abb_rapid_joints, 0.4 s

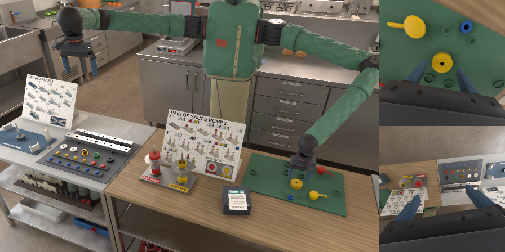R joints 107 56 -92 79 97 -103 23, 863 -516 585, 0 0 -100, 0 -100 0, 110. L joints 82 63 -116 102 78 -59 44, 686 442 57, 0 0 -100, 0 -100 0, 72. Torso joints 780. Base. Camera 1820 171 1044, -81 -20 -55, -24 97 0
T_ROB_R: MoveAbsJ [106.5,56.2,-92.1,78.7,96.6,-102.8,23.0], vmax, fine, tool0;
T_ROB_R: g_MoveTo 110.0;
T_ROB_L: MoveAbsJ [82.1,62.5,-115.8,101.7,78.3,-58.6,43.7], vmax, fine, tool0;
T_ROB_L: g_MoveTo 72.3;
Set_torso [780.1];
Set_base [0.0,0.0,0.0];

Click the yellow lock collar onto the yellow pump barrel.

T_ROB_L: MoveAbsJ [81.7,61.6,-116.9,100.6,78.2,-57.2,43.7], vmax, fine, tool0;
